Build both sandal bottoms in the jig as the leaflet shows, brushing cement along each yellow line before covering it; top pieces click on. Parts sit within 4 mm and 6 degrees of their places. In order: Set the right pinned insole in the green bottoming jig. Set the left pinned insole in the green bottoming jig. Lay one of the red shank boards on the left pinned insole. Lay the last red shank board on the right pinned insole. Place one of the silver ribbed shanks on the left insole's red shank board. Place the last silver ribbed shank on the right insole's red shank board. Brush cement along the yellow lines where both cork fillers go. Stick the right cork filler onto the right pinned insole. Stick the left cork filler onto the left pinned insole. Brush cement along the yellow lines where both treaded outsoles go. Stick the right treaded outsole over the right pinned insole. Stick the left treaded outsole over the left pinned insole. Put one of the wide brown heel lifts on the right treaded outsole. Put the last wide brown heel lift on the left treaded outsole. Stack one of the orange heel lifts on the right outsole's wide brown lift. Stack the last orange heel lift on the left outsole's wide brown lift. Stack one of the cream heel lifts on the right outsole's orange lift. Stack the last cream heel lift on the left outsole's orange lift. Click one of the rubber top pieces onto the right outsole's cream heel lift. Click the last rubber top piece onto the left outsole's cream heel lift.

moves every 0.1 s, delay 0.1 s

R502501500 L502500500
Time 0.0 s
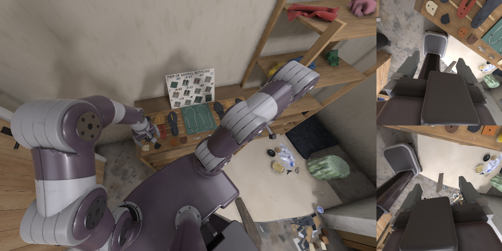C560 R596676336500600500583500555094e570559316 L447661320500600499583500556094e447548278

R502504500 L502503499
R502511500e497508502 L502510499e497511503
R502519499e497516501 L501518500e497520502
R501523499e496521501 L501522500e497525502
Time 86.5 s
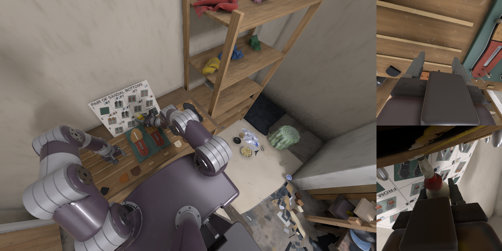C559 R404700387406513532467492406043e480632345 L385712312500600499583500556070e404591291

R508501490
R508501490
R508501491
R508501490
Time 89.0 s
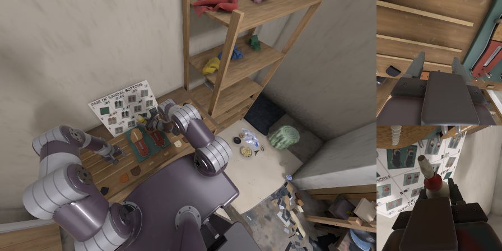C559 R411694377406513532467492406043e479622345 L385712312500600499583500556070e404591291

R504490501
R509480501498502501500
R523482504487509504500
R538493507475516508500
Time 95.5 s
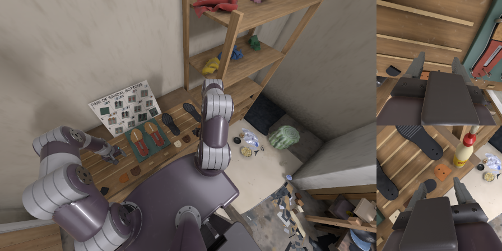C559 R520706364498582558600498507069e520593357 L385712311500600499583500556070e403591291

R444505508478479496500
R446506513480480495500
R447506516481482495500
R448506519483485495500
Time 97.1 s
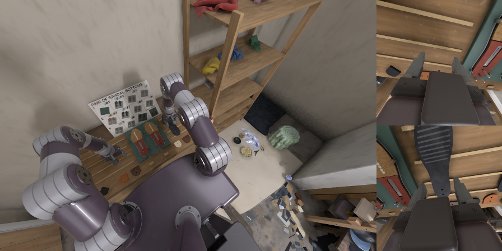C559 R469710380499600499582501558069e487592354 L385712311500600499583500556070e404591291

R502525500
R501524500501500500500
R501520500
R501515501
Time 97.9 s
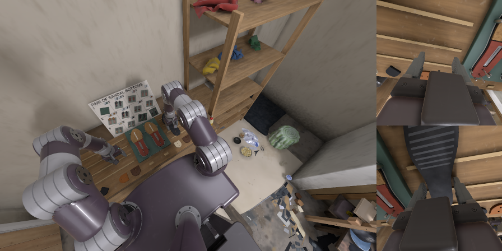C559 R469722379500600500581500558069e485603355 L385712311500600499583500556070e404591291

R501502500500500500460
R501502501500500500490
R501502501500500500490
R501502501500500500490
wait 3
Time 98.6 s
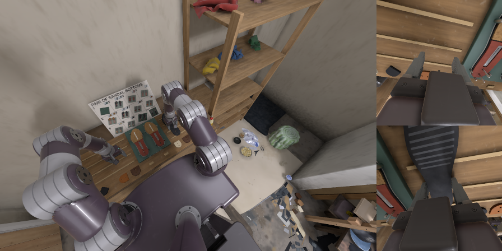C559 R469722379500600500581500558059e485603355 L385712312500600499583500556070e404591291

hold
R499491499
R494480496
R482473487
R471473478
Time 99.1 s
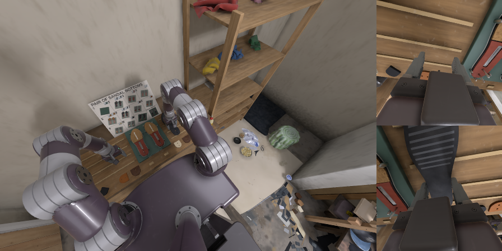C560 R467716378500600501581500558059e483596353 L385712311500600499583500556070e404591291

R464476472499500501500
R461481471499501501500
R460488470
R459494469
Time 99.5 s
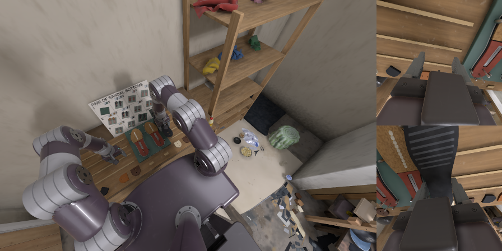C559 R454708368500600501582500558059e476589346 L385712312500600499583500556070e404591291

R458498468499501500500
R458500468
R460501469
R463501472
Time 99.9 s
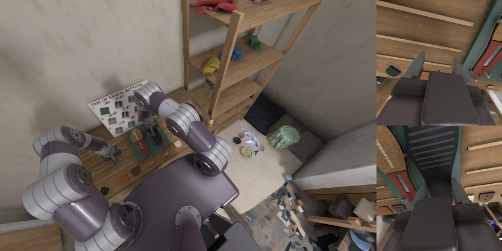C559 R434706354501600500583499556059e463590332 L385712312500600499583500556070e404591291

R472501479500501501500
R482500486
R491501493
hold
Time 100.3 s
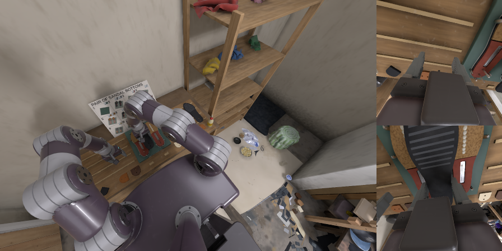C559 R424706346500600500583500556059e459592328 L386712312500600499583500556070e404591291

hold
hold
hold
R502500500
R502499500
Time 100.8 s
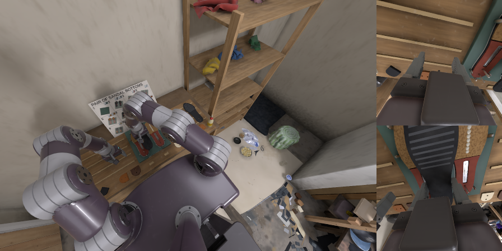C559 R423706345500600500583500556059e459592327 L386712312500600499583500556070e404591291

hold
hold
hold
R492501494
R483502487500500501500
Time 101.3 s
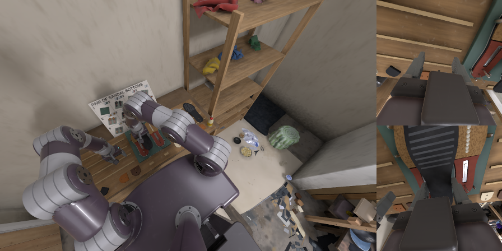C559 R423705345500600500583500556059e459591327 L386712312500600499583500556070e404591291

R479503483
R481504485
R488505490
R495506496
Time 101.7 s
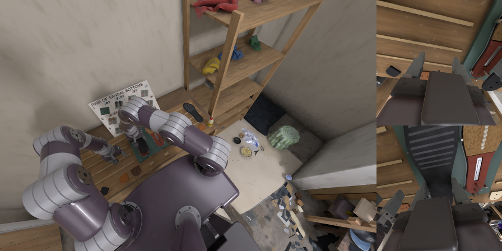C559 R414707339500600500583500556059e455595322 L386712312500600499583500556070e404591291

R500506499
R501507500
R502510500
R501513500
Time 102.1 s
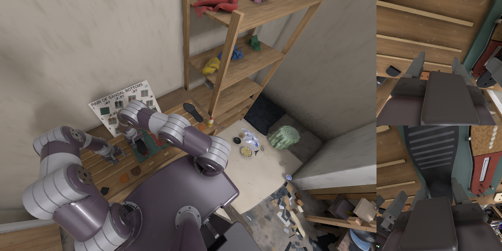C559 R413709338499600500583500556059e454598322 L386712312500600499583500556070e404591291

R501515501
R502515501
R501513501
R501512500
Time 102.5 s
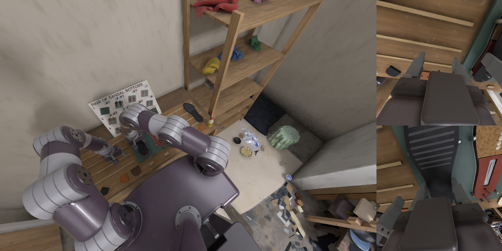C559 R414715338500600500583500556059e454604322 L386712312500600499583500556070e404591291

R501507500
R502503500500500501510
R502501500500500501509
hold
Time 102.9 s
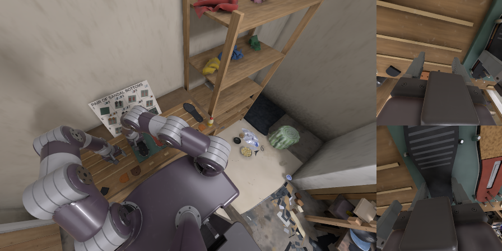C559 R413717338499600500583501556069e453605322 L386712312500600499583500556070e404591291

R501500500
hold
hold
R503488502 L508501505
R508476505 L514501510
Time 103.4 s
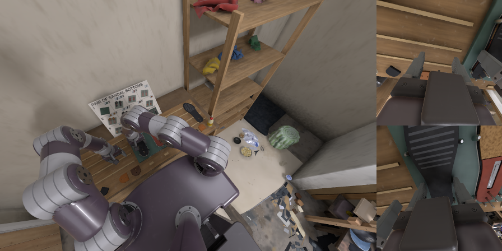C559 R414716339499600500583501556068e454603322 L387712312500600499582500557070e405591292

R523477515 L520500514
R538488526 L522500515
R547496532 L520500513
R549499534 L514501510
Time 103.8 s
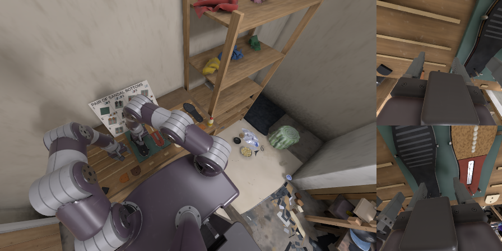C559 R426709347498600500583501556068e460593329 L394712317500600499583501556070e410591295

R549501534 L507501505
R549502535
R549503535
R549502535
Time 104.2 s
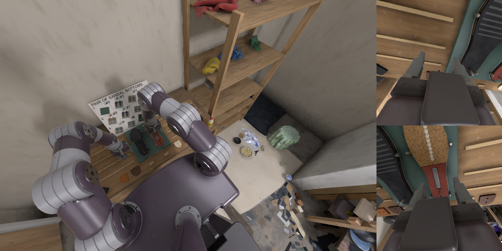C559 R446709361498600500583502556068e471590341 L396712319500600499583500556070e411591296

R549502535
R550502534
R550502535
R549502535
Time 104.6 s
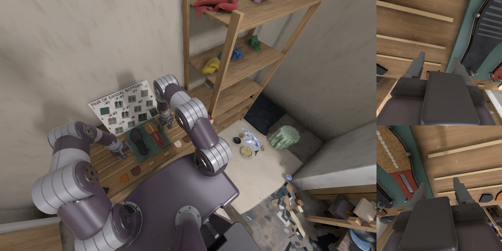C559 R466709375498600500583502556068e485590351 L395712318500600499583500556070e411591296

R549503535
R549503536
R550502536500500499500
R550502535 L502501501
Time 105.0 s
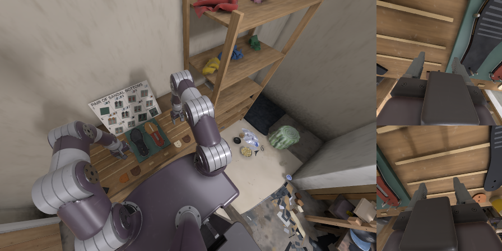C559 R486709389498600500583502556068e500593359 L395712318500600499583500556070e411591296

R549503535
R549503536
R548503535
R544503532
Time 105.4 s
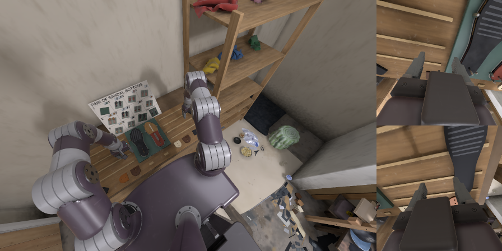C559 R504710401498600499583502556068e511596363 L396712318500600499583500556070e411591296

R534503525
R524502518
R513502511
hold
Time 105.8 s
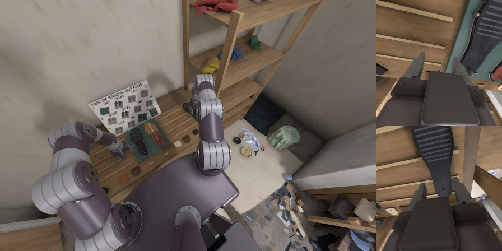C560 R516710409499600499583501556068e521602366 L395712318500600499583500556070e411591296

hold
hold
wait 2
R500502502
R500503502
